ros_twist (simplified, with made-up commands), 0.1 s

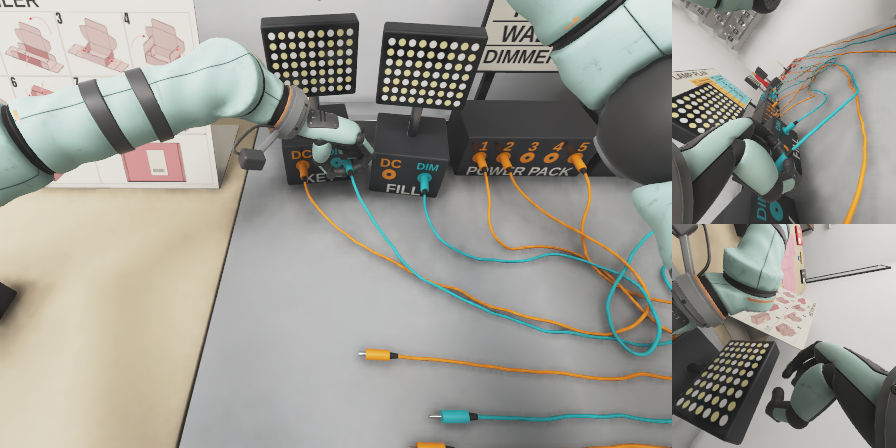R 706 33 1063, 57 -8 -82, 13 99 -1, 8, tips 15 25 90, 15 54 91, 5 37 62. L 598 -23 871, 4 -26 -97, -12 96 -26, 0, tips 17 -30 89, 16 -48 91, 6 -38 52. Base. Head 0 34. Camera 244 0 1204, 61 0 -79, 0 -100 0

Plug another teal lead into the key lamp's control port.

right_twist: {linear: {x: 0.002, y: -0.001, z: -0.072}, angular: {x: 0.00, y: 0.00, z: 0.00}}
right_gripper: {position: 0.008}
right_thumb: {thumb_x: 0.000, thumb_y: 0.000, thumb_z: 0.000}
right_index: {index_x: 0.000, index_y: 0.000, index_z: 0.000}
right_middle: {middle_x: 0.000, middle_y: 0.000, middle_z: 0.000}
left_twist: {linear: {x: 0.009, y: 0.026, z: -0.097}, angular: {x: 0.00, y: -0.06, z: -0.18}}
left_gripper: {position: 0.000}
left_thumb: {thumb_x: 0.000, thumb_y: 0.000, thumb_z: 0.000}
left_index: {index_x: 0.000, index_y: 0.000, index_z: 0.000}
left_middle: {middle_x: 0.000, middle_y: 0.000, middle_z: 0.000}
cmd_vel: {linear: {x: 0.000, y: 0.000}, angular: {z: 0.00}}
head: {pan: 0.00, tilt: 0.00}
